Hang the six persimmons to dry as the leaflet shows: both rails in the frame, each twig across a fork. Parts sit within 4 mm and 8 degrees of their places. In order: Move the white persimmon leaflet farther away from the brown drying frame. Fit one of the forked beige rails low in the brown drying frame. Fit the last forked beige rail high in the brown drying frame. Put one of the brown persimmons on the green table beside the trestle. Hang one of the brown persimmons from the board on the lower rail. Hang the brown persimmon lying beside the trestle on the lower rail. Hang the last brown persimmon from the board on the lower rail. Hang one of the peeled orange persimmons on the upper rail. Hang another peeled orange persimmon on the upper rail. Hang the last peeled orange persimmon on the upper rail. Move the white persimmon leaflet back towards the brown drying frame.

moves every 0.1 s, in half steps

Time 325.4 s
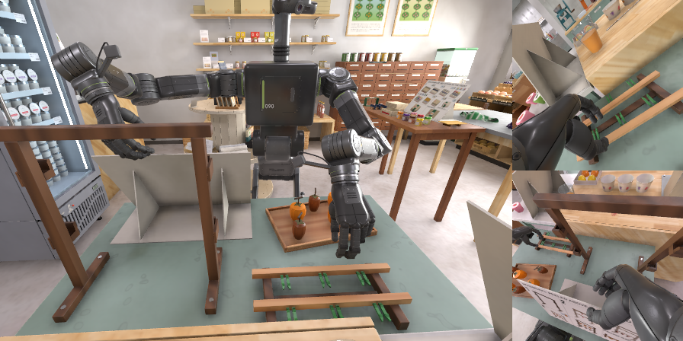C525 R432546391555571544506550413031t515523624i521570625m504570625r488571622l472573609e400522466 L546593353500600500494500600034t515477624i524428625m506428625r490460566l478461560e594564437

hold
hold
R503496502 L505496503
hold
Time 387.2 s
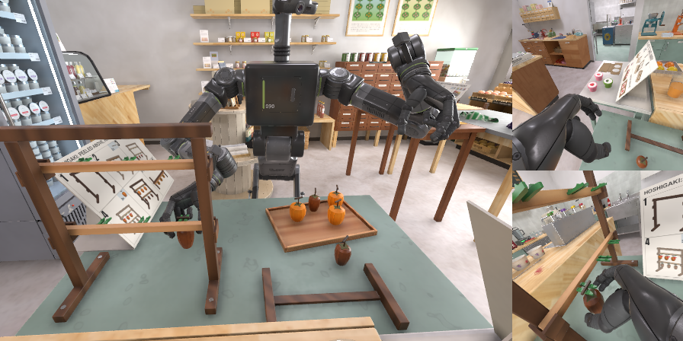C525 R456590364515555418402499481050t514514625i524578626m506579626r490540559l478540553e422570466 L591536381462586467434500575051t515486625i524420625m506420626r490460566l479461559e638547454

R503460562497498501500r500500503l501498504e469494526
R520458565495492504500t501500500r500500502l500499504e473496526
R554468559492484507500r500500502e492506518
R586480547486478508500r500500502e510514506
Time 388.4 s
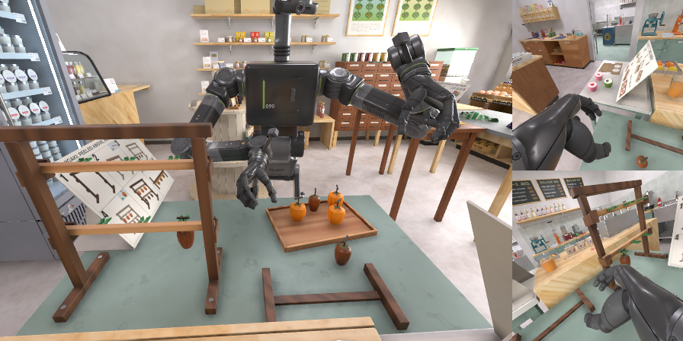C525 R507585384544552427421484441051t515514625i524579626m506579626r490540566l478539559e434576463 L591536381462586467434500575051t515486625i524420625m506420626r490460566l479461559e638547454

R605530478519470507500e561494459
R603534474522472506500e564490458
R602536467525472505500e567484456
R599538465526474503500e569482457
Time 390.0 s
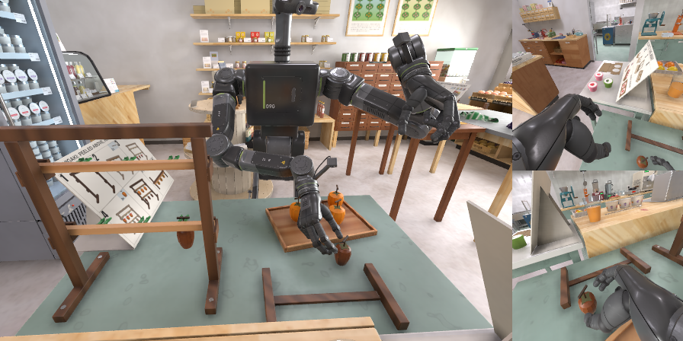C525 R551607370558571461444500417051t515514625i524579626m506579626r490540566l478539559e468572449 L591536381462586467434500575051t515486625i524420625m506420626r490460566l479461559e638547454

R522528485e534480485
R510514490e519482488
hold
hold
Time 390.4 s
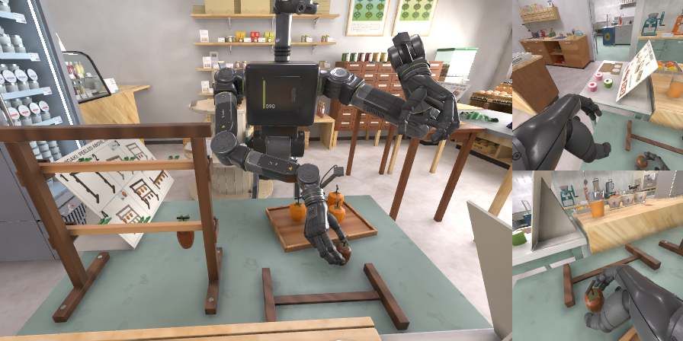C525 R554611367558571460444500417051t515514625i524579626m506579626r490540566l478539559e473570447 L591536381462586467434500575051t515486625i524420625m506420626r490460566l479461559e638547454

hold
Rt500506500i500494500m500494500
Rt500512500i500488500m500488500
Rt500512500i500487500m500487500
Rt500512500m500489500
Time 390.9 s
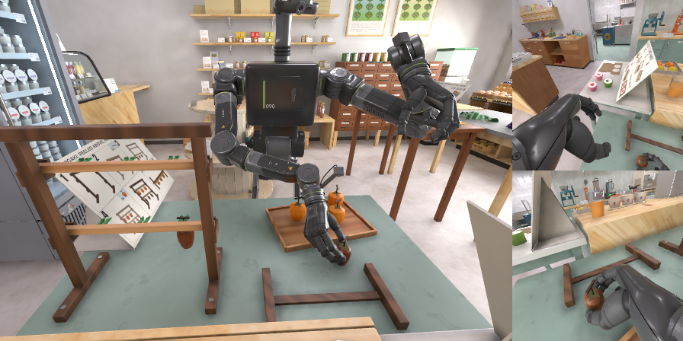C525 R554611367558571460444500417036t515520625i524570626m507571626r490540566l478539559e472570447 L591536381462586467434500575051t515486625i524420625m506420626r490460566l479461559e638547454

Rt500504499i499498499m500499499
Rt501510497i499497498m499497497r500501498l501501499
Rt501516496i499494498m499495497r500500497l501501497
Rm500493497r500500497
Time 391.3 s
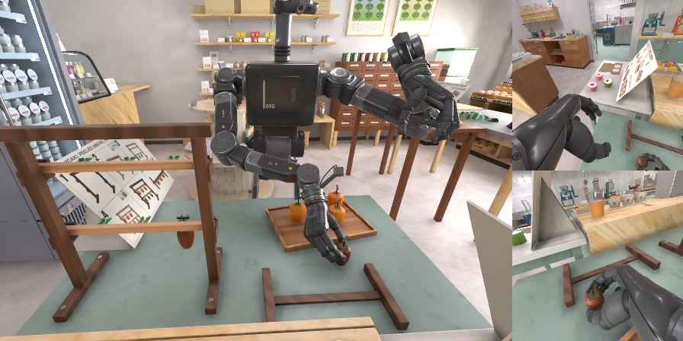C525 R554612367558571460444500417033t515522624i524570625m506570625r490541564l479539558e472570447 L591536381462586467434500575051t515486625i524420625m506420626r490460566l479461559e638547454

Rt501515497i499492499m500492498r500500497l501500497
Rr500500497
Ri499492498r500500497l500500498
Rr500500497l500500498
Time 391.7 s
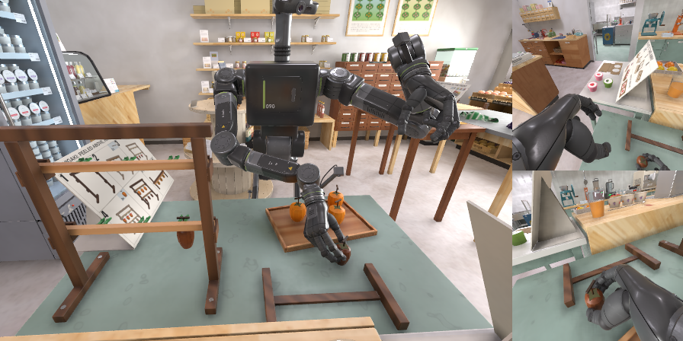C525 R554612367558571460444500417032t515522624i524569626m506570625r490540561l479539555e473570447 L591536381462586467434500575051t515486625i524420625m506420626r490460566l479461559e638547454

hold
R499492502r500501497l500501498
R499472502e494482487
R496444502e486472480
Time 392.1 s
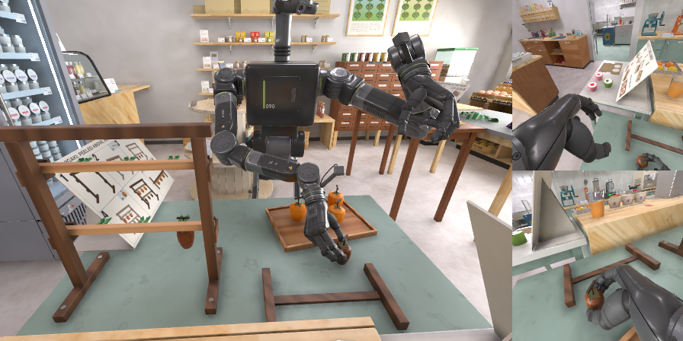C525 R555610367558571460444500417032t515522625i524568625m506569625r490541557l479540552e472569446 L591536381462586467434500575051t515486625i524420625m506420626r490460566l479461559e638547454

R488416505500502500500e476468477
R475402511500504500500r499501499l500501499e467470481
R444414521498510499500e446482489
R413438530498516499500e427494502
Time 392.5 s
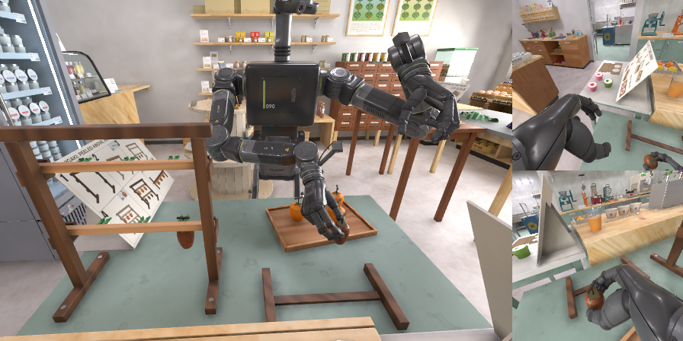C525 R549593369557571458441499419032t515522625i524568625m506569625r490542556l478541551e465563442 L591536381462586467434500575051t515486625i524420625m506420626r490460566l479461559e638547454

R393462537501520498500r500502499e416504514
R387468539501520498500e416506521
R389474540498520499500e419506525
R387474539498522499500e419502527
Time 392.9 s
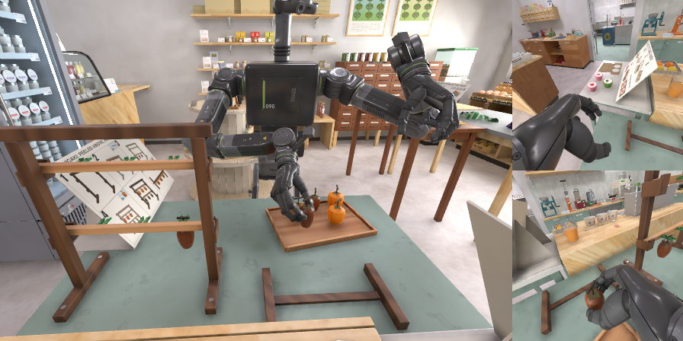C525 R527586376551570450431500428032t515522625i524568625m506569625r490543556l478542551e447564446 L591536381462586467434500575051t515486625i524420625m506420626r490460566l479461559e638547454

R387476536498522499500e422498531
R384478532500522500500e422496535
R381484526500522500500e424494539
R381488521500522500500e425492542
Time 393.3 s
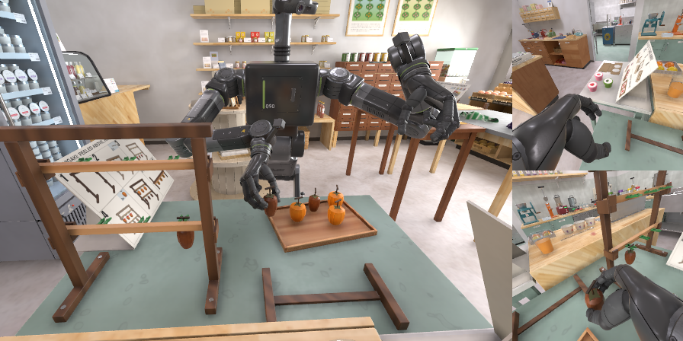C525 R504582382544570443421499439032t515522625i524568625m506569625r490543556l478542551e431563453 L591536381462586467434500575051t515486625i524420625m506420626r490460566l479461559e638547454

R380492516498522499500e428490544
R378496510498524499500e431488548
R380500504498524499500e435484548
R383504499500522500500e442482547
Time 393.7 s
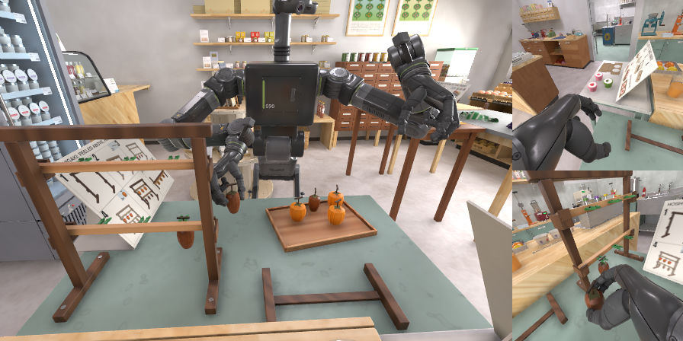C525 R480581383535569436412500452032t515522625i524568625m506569625r490543556l478542551e417561462 L591536381462586467434500575051t515486625i524420625m506420626r490460566l479461559e638547454

R381512494500522500500e448482546
R382512487497522501500e454482543
R384516486497524501500e461484540
R385516484498524499500e466484535
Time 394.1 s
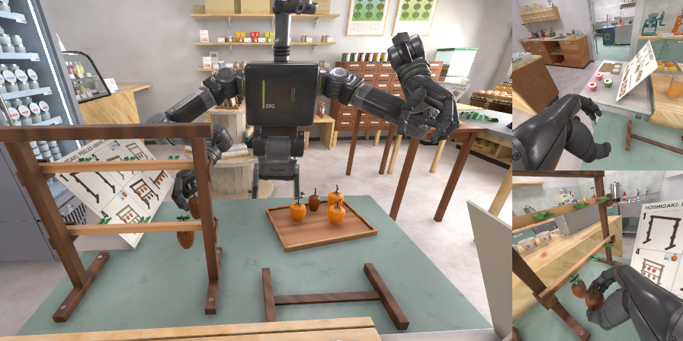C525 R456584380524568431406499467032t515522625i524568625m506569625r490543556l478542551e407557471 L591536381462586467434500575051t515486625i524420625m506420626r490460566l479461559e638547454

R388516481498522499500e473486531
R394516475500520500500e481488521
R426510460500514500500e499494497
R458506448500510500500e513502478
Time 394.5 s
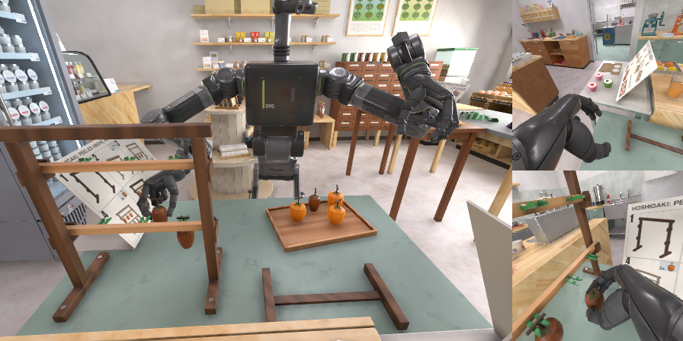C525 R435588374515568428402500479032t515522625i524568625m506569625r490543556l478542551e404555475 L591536381462586467434500575051t515486625i524420625m506420626r490460566l479461559e638547454

R485502461
hold
hold
hold
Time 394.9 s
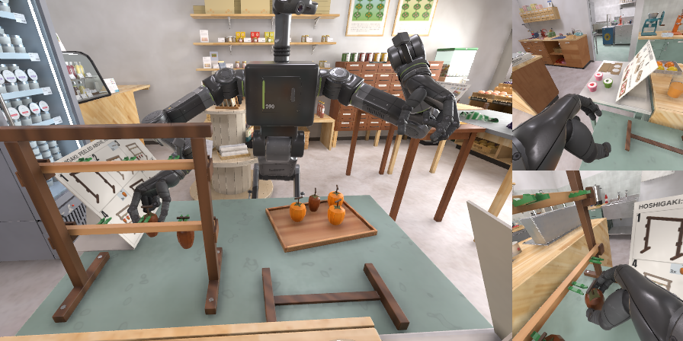C525 R433588369513568428402500481032t515522625i524568625m506569625r490543556l478542551e406555472 L591536381462586467434500575051t515486625i524420625m506420626r490460566l479461559e638547454

hold
hold
hold
R503498499
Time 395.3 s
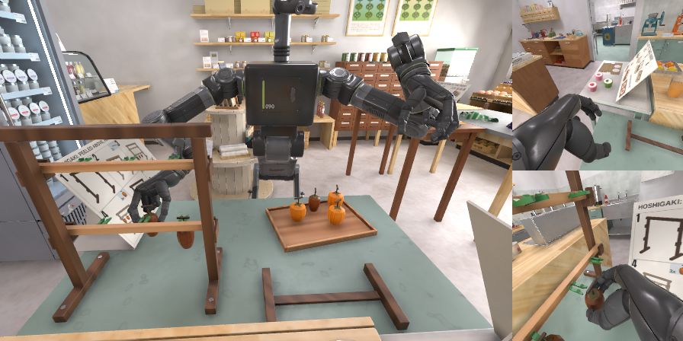C525 R433588369513568428402500482032t515522625i524568625m506569625r490543556l478542551e406555472 L591536381462586467434500575051t515486625i524420625m506420626r490460566l479461559e638547454

hold
R502498501
hold
hold
R501498494499494502500
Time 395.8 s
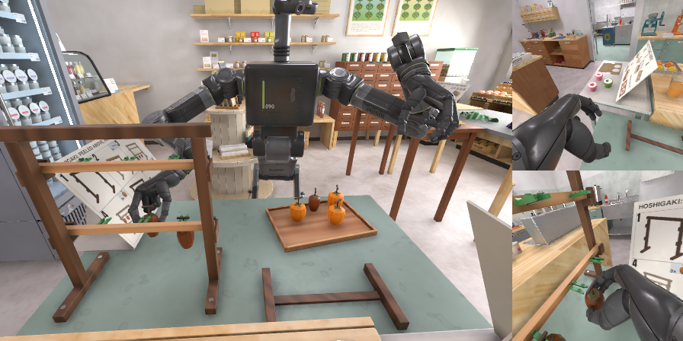C525 R434589369513568428402499481032t515522625i524568625m506569625r490543556l478542551e406556472 L591536381462586467434500575051t515486625i524420625m506420626r490460566l479461559e638547454

R503496483498490503500
R501496475499492502500
R503498471500496500500
R502500473
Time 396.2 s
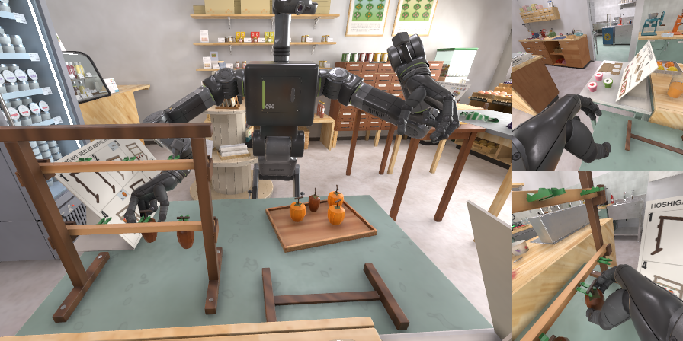C525 R434589364516568428403498476032t515522625i524568625m506569625r490543556l478542551e407556470 L591536381462586467434500575051t515486625i524420625m506420626r490460566l479461559e638547454

R502502476
R502508485
R501512494
R500510500
